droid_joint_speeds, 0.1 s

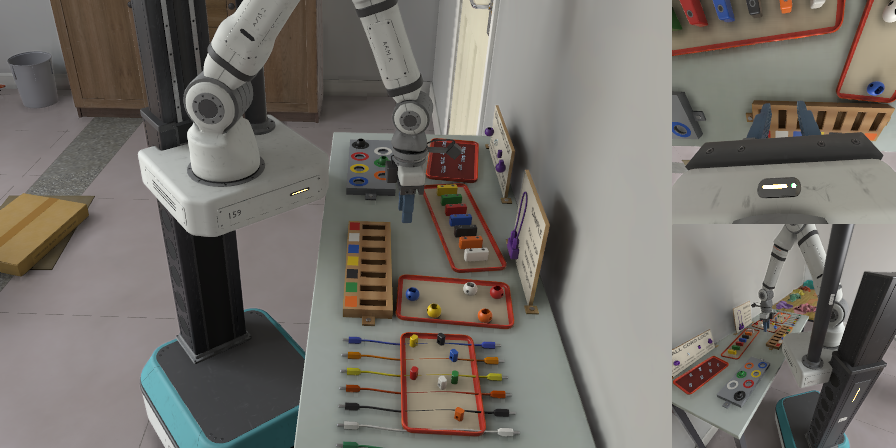R joints -43 28 131 1 22 -17, 344 264 94, -1 0 -100, 86 -52 -1, 37. Torso joints 522. Base. Camera 1222 -523 846, -68 47 -56, 57 82 0

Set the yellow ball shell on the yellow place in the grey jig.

[0.51, 0.16, -0.33, -0.03, 0.18, -0.57, 0.67, 0.000, 0.000, 0.000, 0.00]
